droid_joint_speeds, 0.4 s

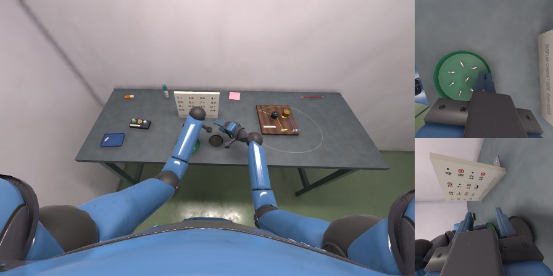R joints -2 7 94 53 -54 14, 624 -48 100, 64 68 -36, 0 -47 -88, 53. L joints -18 26 80 -20 -102 83, 595 125 40, 15 29 -94, 94 -34 4, 4. Torso joints 695. Camera 101 2 759, 55 2 -83, 3 -100 0

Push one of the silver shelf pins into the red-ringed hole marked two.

[-0.12, 0.03, -0.01, -0.09, 0.08, 0.10, 0.86, 0.11, -0.05, 0.23, 0.31, 0.17, -0.64, 1.00, 0.000]
